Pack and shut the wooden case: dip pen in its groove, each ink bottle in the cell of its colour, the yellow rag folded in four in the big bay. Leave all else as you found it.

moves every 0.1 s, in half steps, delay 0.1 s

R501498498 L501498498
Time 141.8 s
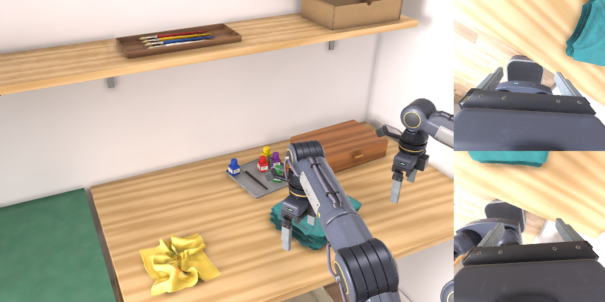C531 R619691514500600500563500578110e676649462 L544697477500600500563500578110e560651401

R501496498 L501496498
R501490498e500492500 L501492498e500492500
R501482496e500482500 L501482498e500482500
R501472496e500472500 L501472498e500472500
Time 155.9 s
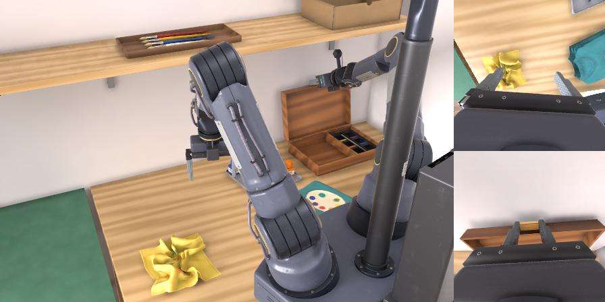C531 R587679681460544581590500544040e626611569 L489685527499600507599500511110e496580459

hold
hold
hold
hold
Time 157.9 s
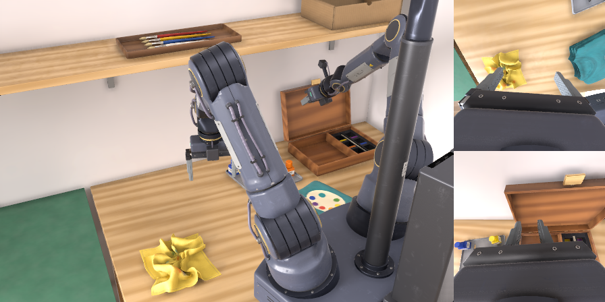C531 R570688645467570563588499547034e618594557 L489685527499600507599500511110e496581459

R408552398466496481500e455504509
R408550398466496481500e453512515
R408552398466496481500e448520519
R410552398466496481500
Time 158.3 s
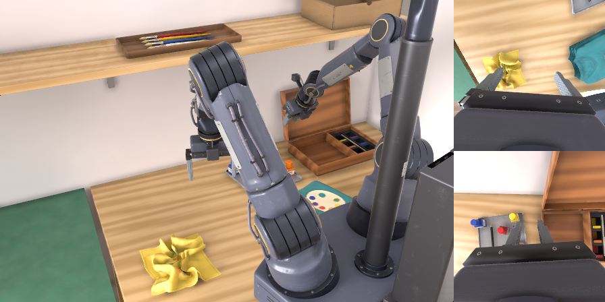C531 R551699625476587544587499550034e608596559 L489685527499600507599500511110e496581459

R410550398466496481500
R410548398466496481500
R417544405468498482500
R431538420473498485500e432540516
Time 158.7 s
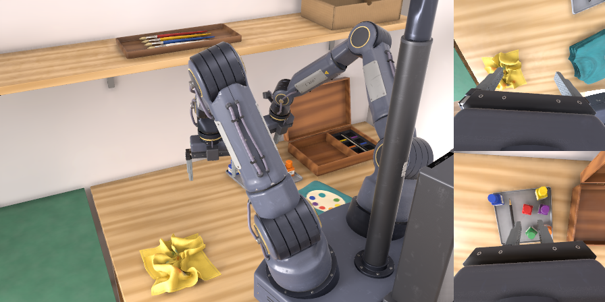C531 R533710605488597521585499552034e594604564 L489685527499600507599500511110e496581459

R448528440480498490500
R473514466
hold
R501498498500500500500
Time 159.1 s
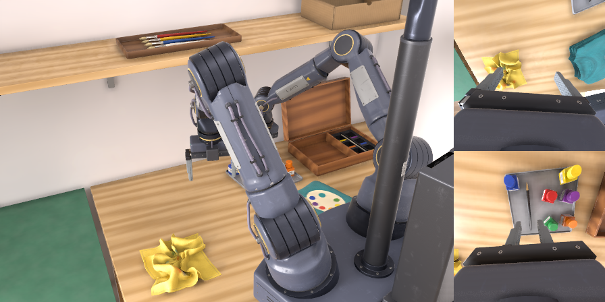C531 R525714597493599513585500553034e587607565 L488685527499600507599500511110e496580459

hold
hold
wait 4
R503500499
hold
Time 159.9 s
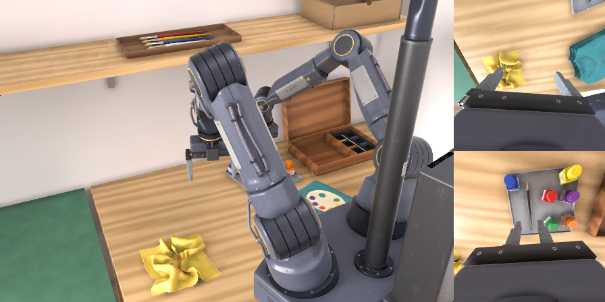C531 R525714597493599512585500553034e587608565 L489685527499600507599500511110e496580459

hold
hold
hold
hold
hold
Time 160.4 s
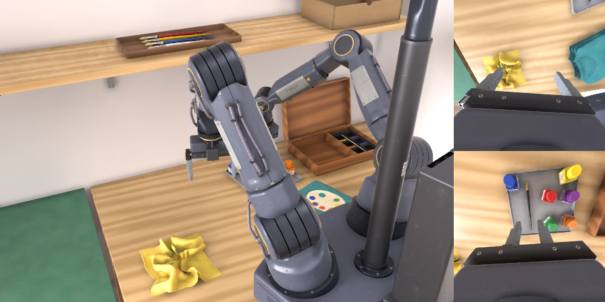C531 R526714597493599512585500553034e587608565 L489685527499600507599500511110e496580459

hold
hold
hold
hold
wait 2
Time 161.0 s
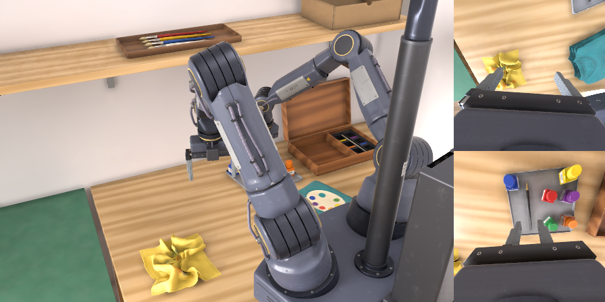C531 R526714597493599512585500553034e587608565 L489685527499600507599500511110e496580459

hold
hold
hold
hold
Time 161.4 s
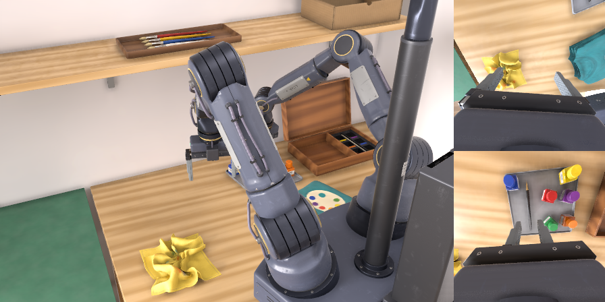C531 R526714597493599512585500553034e587608565 L489685527499600507599500511110e496580459

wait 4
R492518512500500500486
R486540523502500501500
R486562523
R489570515501500503500
